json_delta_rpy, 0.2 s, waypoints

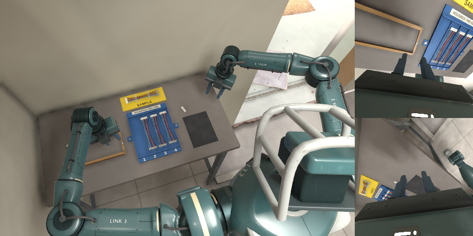R 522 -40 879, -7 21 -98, -64 -76 -12, 40. L 427 407 901, 0 -19 -98, 9 -98 19, 35. Base. Camera -10 293 1812, 44 -14 -89, -30 -95 1

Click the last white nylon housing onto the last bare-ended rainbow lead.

{"right": {"position": {"x": 0.9, "y": 14.6, "z": 4.7}, "rotation": {"roll": 6.4, "pitch": -4.6, "yaw": 18.1}}, "left": {"position": {"x": -4.8, "y": 20.8, "z": 1.0}, "rotation": {"roll": 1.7, "pitch": 3.9, "yaw": 21.0}, "grip": 0.35}, "base": {"forward": 0.0, "left": 0.3, "turn_left": 0.0}}
